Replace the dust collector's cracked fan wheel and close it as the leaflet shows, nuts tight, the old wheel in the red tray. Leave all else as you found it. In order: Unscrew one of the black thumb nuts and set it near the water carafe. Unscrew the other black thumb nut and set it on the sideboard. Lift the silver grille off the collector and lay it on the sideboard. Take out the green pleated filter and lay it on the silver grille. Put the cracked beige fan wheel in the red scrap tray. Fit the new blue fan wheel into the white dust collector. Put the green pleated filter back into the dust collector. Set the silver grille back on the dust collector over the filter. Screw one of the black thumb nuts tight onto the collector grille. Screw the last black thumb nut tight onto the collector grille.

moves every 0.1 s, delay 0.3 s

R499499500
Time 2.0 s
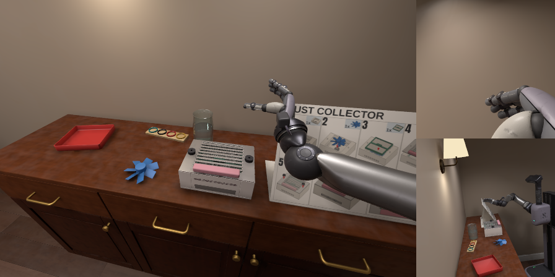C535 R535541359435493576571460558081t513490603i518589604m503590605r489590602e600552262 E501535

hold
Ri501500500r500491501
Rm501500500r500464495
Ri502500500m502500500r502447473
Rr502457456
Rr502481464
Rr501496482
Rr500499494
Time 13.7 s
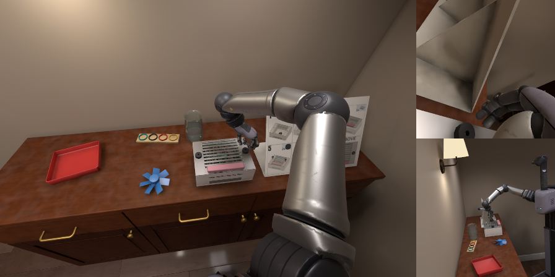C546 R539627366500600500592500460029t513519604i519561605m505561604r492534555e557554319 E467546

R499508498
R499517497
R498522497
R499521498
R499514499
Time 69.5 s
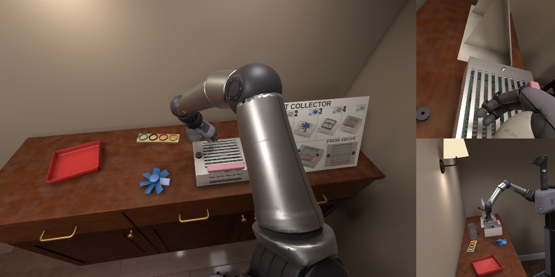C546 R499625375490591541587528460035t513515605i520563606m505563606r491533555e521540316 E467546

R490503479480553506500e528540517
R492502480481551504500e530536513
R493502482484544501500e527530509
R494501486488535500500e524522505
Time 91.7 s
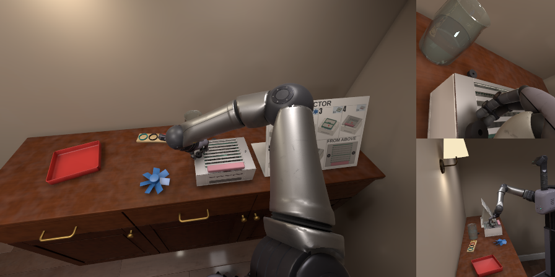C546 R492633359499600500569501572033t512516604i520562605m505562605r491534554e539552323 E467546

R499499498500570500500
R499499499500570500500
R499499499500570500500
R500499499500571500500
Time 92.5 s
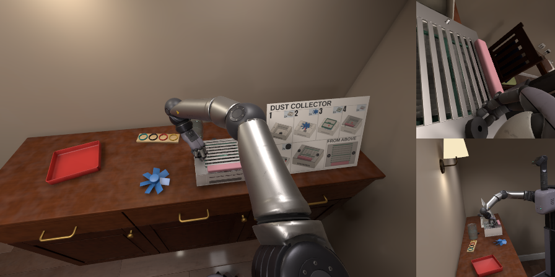C546 R492634359500600500552500414034t512516604i520563605m505562605r491534555e525567326 E467546

R500498498500571500500e561497494
R500498498500571500500
R500499499500571500500e567499482
R500499498501570501500
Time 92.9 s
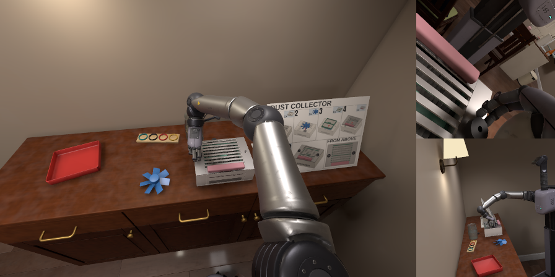C546 R492634359500600500480500402034t512516604i520563605m505562605r491534555e536567327 E467546

R499498498501569501500
R498498498501563501500e540486477
R497498498501556501500
R497499498500550501500
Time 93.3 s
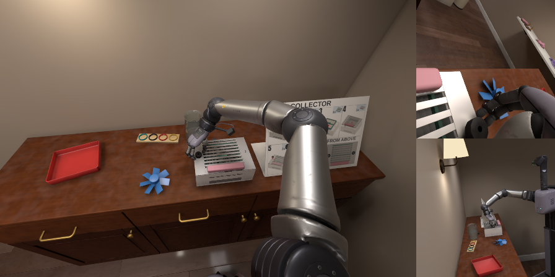C546 R492634359502600500408501461034t512516604i520563605m505562605r491534555e563566320 E467546

R498499498500538501500
R499498498500522501500
R500498499500509501500
R500499499
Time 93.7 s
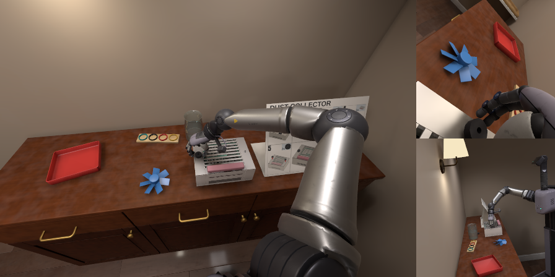C546 R492634359501600500402501521034t512516604i520563605m505562605r491534555e568560315 E467546

hold
Ri500499500
Rt500504500i500495500m500495500
hold
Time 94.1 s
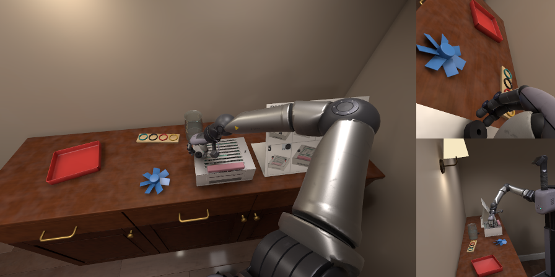C546 R492634359500600500408500539034t512516604i520563605m505562605r491534555e567555314 E467546

R499500499500499500500i500495500m500495500e498497500
Rt500503501i500495500m500495500e497496500
Rt500498500i500495500m501495500
R500499499501499499500i500495500m501495500
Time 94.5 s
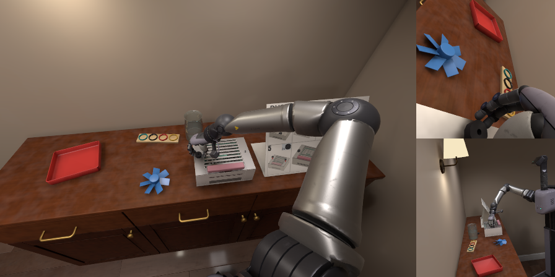C546 R492634359500600500408500539026t512519604i520558605m505557605r491534555e567554314 E467546

Ri500494500m501500500
R500499499500499500500t501505499i499498499m500498499
R500500498500488500500t501512498i499496498m499496498r500500498
R500500499500470500500t502517496i498493497m499493497
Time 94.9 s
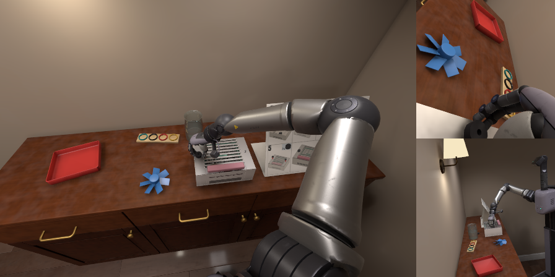C546 R492633359500600500408500538023t512518604i520553606m506554606r491534555e567553314 E467546

R500499499500453500500t501512498i499494498m500495498r500500497
R500499499499441500500m500495498
R500499499500434500500t500512498i499492498m500494498r500500498
R499499499500429501500t500513497i499490497m500492497r500500498
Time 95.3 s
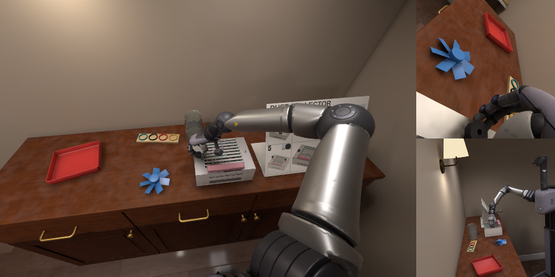C546 R492634359501600500402501519019t513521604i520554605m505553605r491534553e568558315 E467546

R499499499500428501500t500514496r500500498
R499499499499427501500r500500498
R499499499500428500500r500501498
R499499499500428500500r500501498
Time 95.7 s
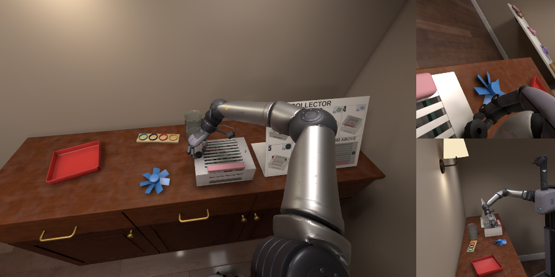C546 R492633359500600500424501435019t513522604i520554605m506554605r491534550e554566324 E467546

R499499499500428499500
R499499500500428499500
R499499500501428499500r500501499
R499499500501428499500
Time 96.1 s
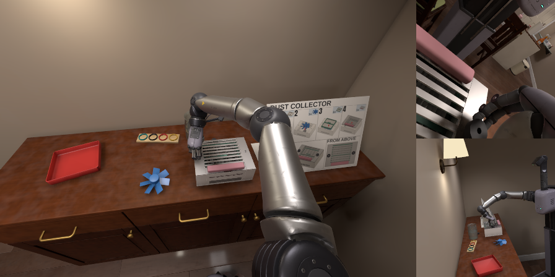C546 R492634358499600500501500400019t513522604i521554605m506554605r491535548e533569327 E467546

R499499500501427499500
R499499500501427499500
R499499500501427500500
R499499500501427500500
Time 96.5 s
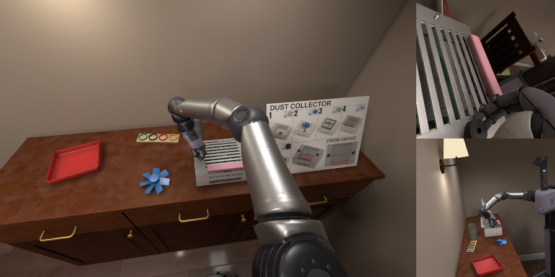C546 R492634358499600499569500428019t513522604i521554605m506554605r491536547e525568327 E467546

R499499500501427500500
R498499500501427500500
R498499500500428500500
R498499500500428500500
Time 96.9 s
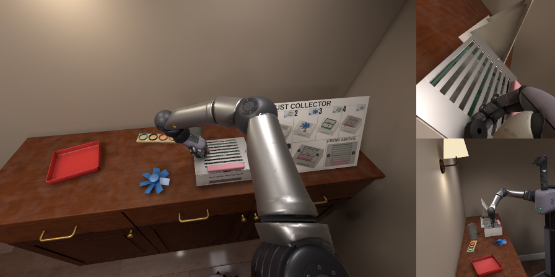C546 R492633359500600499598500518019t513522604i521554605m506554605r491536547e530558325 E467546

R498499499500428500500
R498499499500428501500
R498499498500429500500
R498499498500430500500
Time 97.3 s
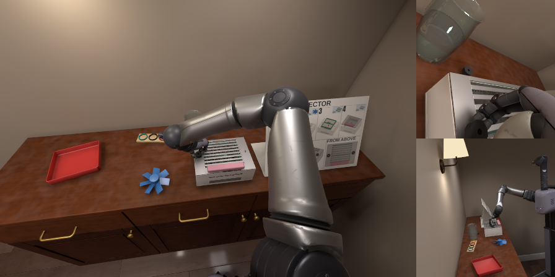C546 R492633359500600500549500587019t512522604i520553605m506553605r491536547e545553323 E467546

R498499498500433500500
R499499498501452501500
R499499498501474501500
hold
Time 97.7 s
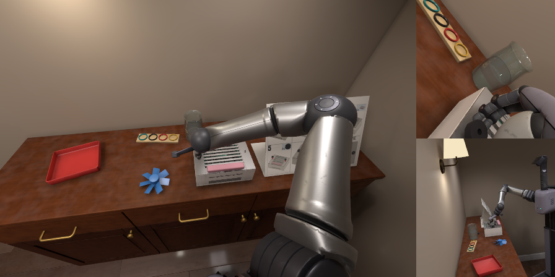C546 R492633359501600499468501595019t512522604i521553605m506553605r491536547e564556316 E467546

hold
R499499499
hold
Rt501512497i499493498m499494498
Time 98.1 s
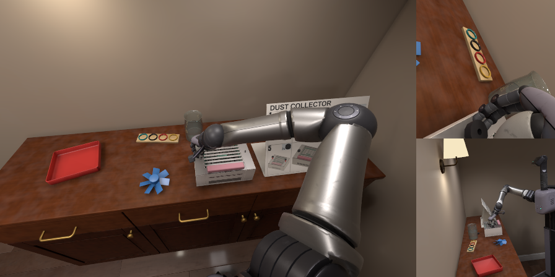C546 R492633359500600500447500585019t512522604i521553605m506553605r491536547e568558314 E467546

R499499498500501500500t500505499i499498499m500498499
R499499498500503500500t500499500i500501500m500501500
R499499499500506500500t500498500i500502500m500502500
R499499499500511500500t500497500i500503500m500503500
R499499499500528499500t500496500i500504500m500504500
R500499499500547499500t501495500i500507500m500507500r500499503
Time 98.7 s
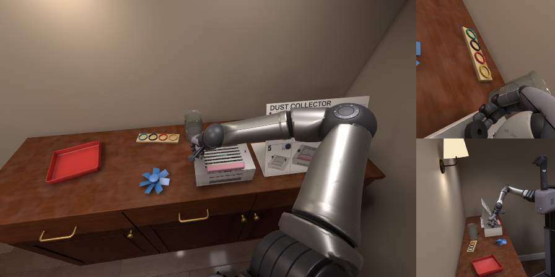C546 R492633358500600500449500586022t511521604i521555605m506555605r491536547e568557315 E467546

R499500500500562499500t501498500r500499504e453488518
R499500500501567500500m500503500r500499505
R499500499501569500500i499501500r500499505
R499499499501569500500r500499504
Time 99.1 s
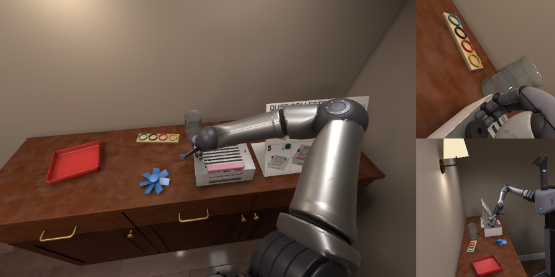C546 R492633358500600499475501597030t511517604i521559605m506560605r491535548e563555317 E467546

R499499498500570499500
R499499499500569499500t501500500
R499499498500569500500
R499499499500569500500
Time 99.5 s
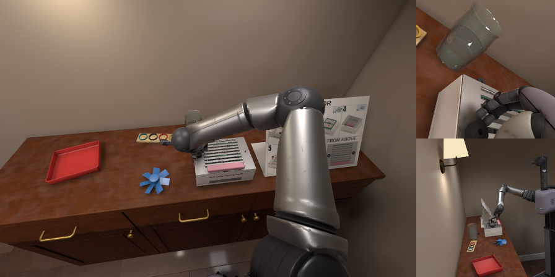C546 R492633359500600500562500578034t512516604i520562605m506563605r491534554e539553323 E467546

R499499498500569500500
R499499498500568500500
R499499498500568500500
R500499499500568500500
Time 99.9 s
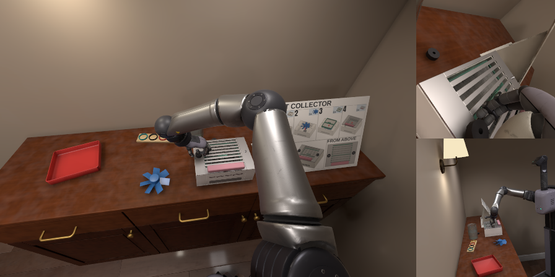C546 R492633359500600500599500516034t513516604i520562605m506563605r491533555e529557325 E467546

R500499499500569499500
R500499499500569499500
R500499499500569500500
R500499499500568500500
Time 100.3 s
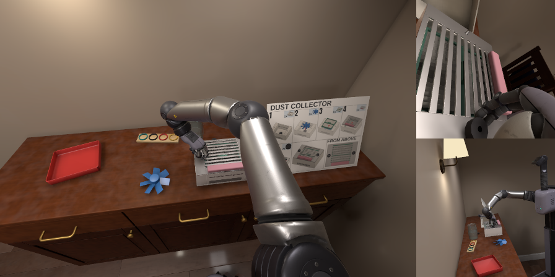C546 R492633358500600500571500430034t513516604i520562605m506563605r491533555e524566326 E467546

R501499499500569500500
R501499498500569500500
R500498498500569500500
R500498498500569501500
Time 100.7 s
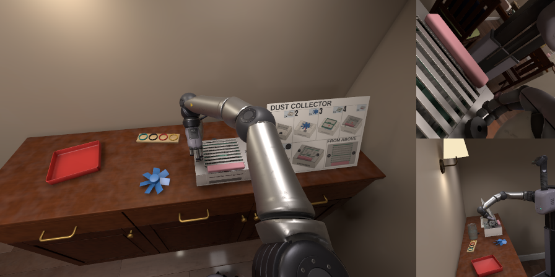C546 R492633359500600500506500400034t513516604i520562605m506563605r491533555e531568327 E467546

R499498498501569501500
R500499498501569501500
R499499497501565501500
R499499498500561501500
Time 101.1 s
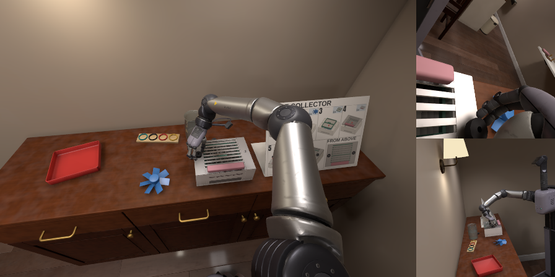C546 R492633359501600500423501436034t513516604i520562605m506563605r491533555e556565322 E467546

R498498498500548501500
R498498498500529501500
Re503496497
hold
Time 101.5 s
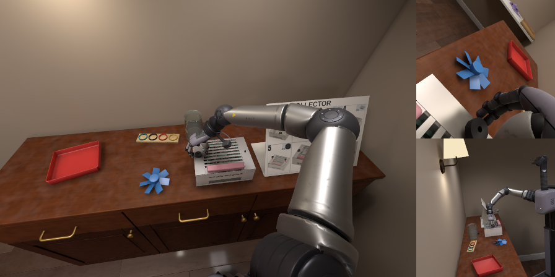C546 R492633359501600500400501509034t513516604i520562605m506563605r491533555e568560316 E467546

hold
hold
R499499499
Rt500504500i500495500m500495500
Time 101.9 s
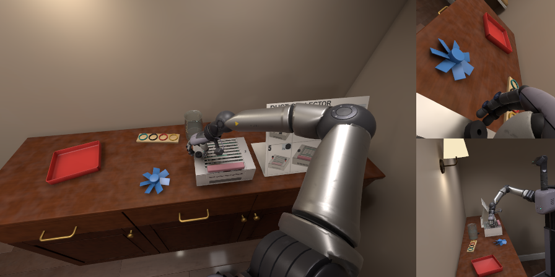C546 R492633359500600500403500526034t513516604i520562605m506563605r491533555e569558315 E467546

hold
R499499499500499500500t500504500i500495500m500495500
Rt500503500i500495500m500494500
Rt500499500i500495500m500495500
R499500499500499500500t500498500i500495500m500494500
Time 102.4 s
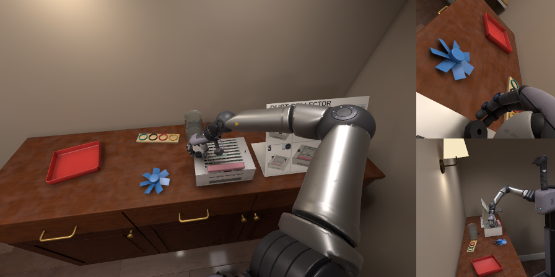C546 R492633359500600500403500525027t513519604i520558605m506558605r491533555e569559315 E467546

Rm500499499
R500500499500499500500t500507499i500497499m500497498
R501500499500489500500t501513498i499496498m499495497r500500498
R501500499500470500500t501513498i499495498m499494498
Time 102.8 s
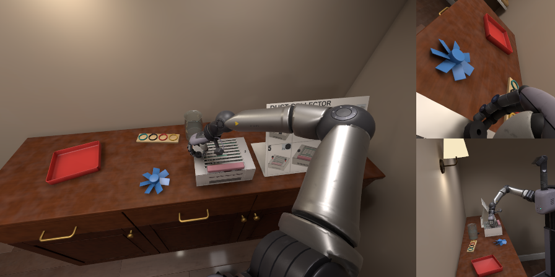C546 R492633359500600500403500524023t513518604i520554606m506554606r491533555e569559315 E467546

R500499499500452500500i499494498r500500497
R500499499500440500500i499492498m500493498
R499499499500434501500t500512497i499490497m500492497r500500498
R499499499500431501500t499513496m500491497r500500498
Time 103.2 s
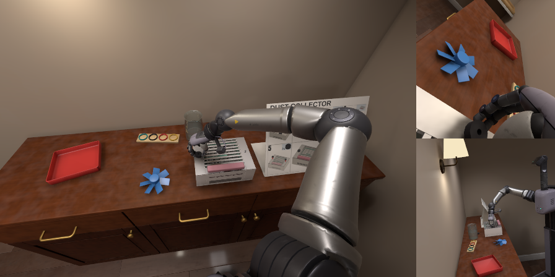C546 R492633359501600500400501504020t513522604i520554605m505553605r491534553e567563317 E467546

R499499499500430501500t499515496i499489497r500500498
R499499500500429500500r500500498
R499499500500429499500m500491496r500501498
R499500500500430499500
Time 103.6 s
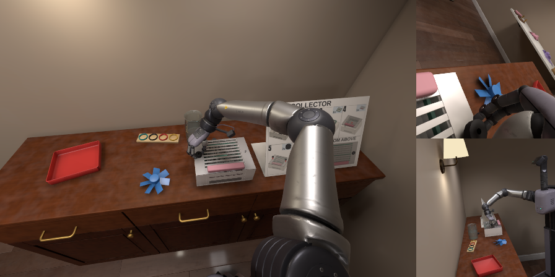C546 R492633358500600500427500432019t514522604i520554605m505553605r491534551e550567325 E467546

R499500500500430499500
R499499500501430499500r500501499
R499499500501430499500
R499499500501430499500
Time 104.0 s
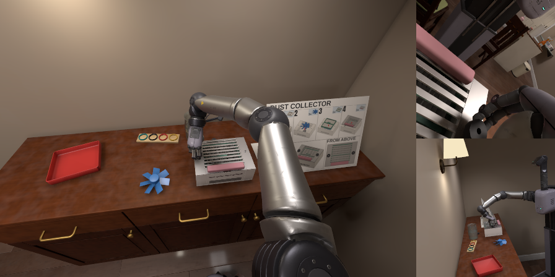C546 R492633358499600500492500400019t513522604i520554606m505553605r491534549e535569327 E467546

R499499501501429499500
R498499501501429500500
R498499501501429500500
R498499500501429500500
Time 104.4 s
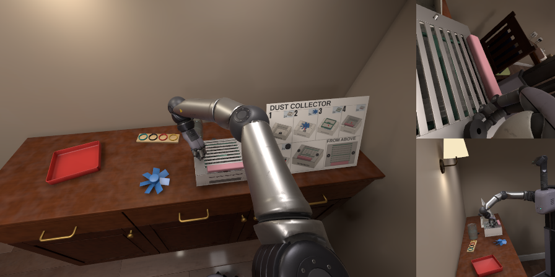C546 R492633358500600499576500435019t513522604i520553606m505553605r491535548e525565326 E467546

R498499500501429500500
R498499500501429500500
R497499500501429500500
R497499499501429501500
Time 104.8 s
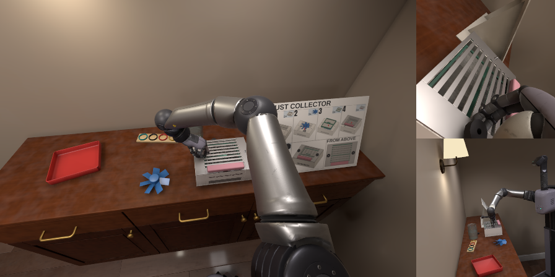C546 R492633359500600499599500514019t513522604i520553606m505553605r491535548e531558325 E467546

R498499499500430501500
R498499498500430500500
R498500498500430500500
R498500498500430500500
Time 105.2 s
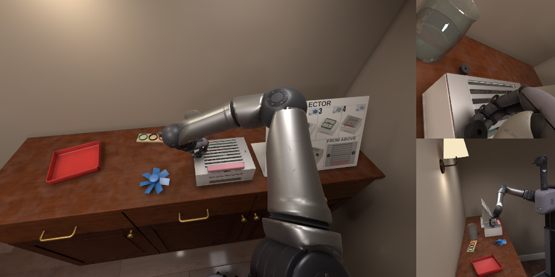C546 R492633359500600500554500584019t511522604i520553605m505553605r491535548e546553322 E467546

R499499498500436500500t503516496i498491497m500492497r500501499e549517481
R499497498501456500500
R499497498501478500500
R499497498
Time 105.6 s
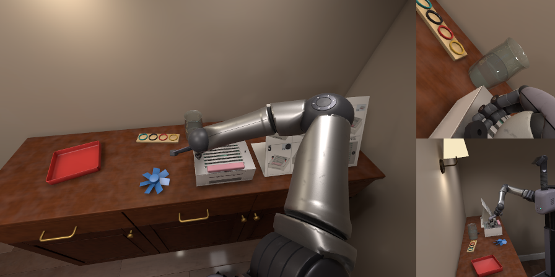C546 R492633359500600499473501596019t511521604i520552605m505553605r491535548e565557316 E467546

hold
hold
Rt504516495
hold
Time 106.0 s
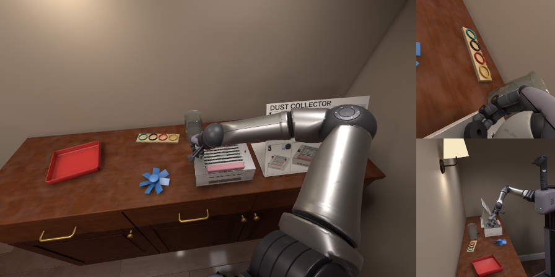C546 R492633358500600500447500585019t511521604i520553605m506553605r491536547e569558314 E467546

R499496499
R498484499500501500500
R493472498501505500500
R477469496501518501500
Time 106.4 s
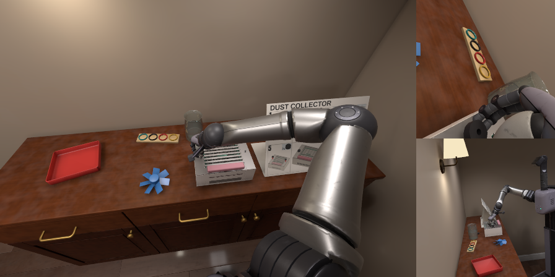C546 R492632358500600500447500585019t513521604i520553605m506553605r491536547e569558314 E467546

R459477494502527501500
R449501493501518501500
R451525494500502500500
R468548496498493499500
